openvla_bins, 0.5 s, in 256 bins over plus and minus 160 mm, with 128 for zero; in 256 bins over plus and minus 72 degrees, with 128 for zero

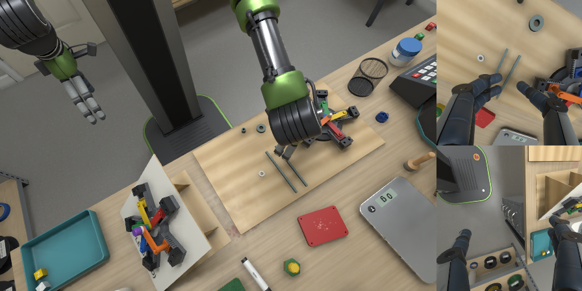R -323 -114 610, 22 63 75, 45 61 -65, 126, tips 0 -75 146, 12 74 147, -12 74 147. L 191 3 642, 5 43 90, 62 -72 31, 24, tips 0 21 146, 12 -20 147, -12 -20 146. Base. Camera 697, -8 -42 -90

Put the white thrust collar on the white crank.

128 128 128 128 128 128 255 128 128 128 128 128 128 128 128 128 90 161 127 131 151 181 48 128 128 128 128 128 128 128 128 128 128 128 128
